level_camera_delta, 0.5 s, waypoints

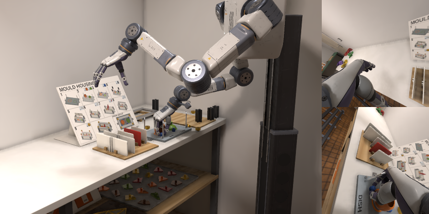R 3 638 1980, -6 99 12, -91 -1 -42, 6, tips 16 30 124, 16 59 126, 7 44 66, -10 42 58, -21 41 53. L -199 325 1664, 0 100 0, 99 0 14, 96, tips 15 12 123, 21 -106 124, 4 -106 125, -13 -107 122, -28 -104 102. Base. Camera 666, 0 25 97, 100 0 0

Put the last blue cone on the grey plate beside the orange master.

R500499500500500500507t500495500i499506500m500500500r500500500l500500500 L500500500 B500500500
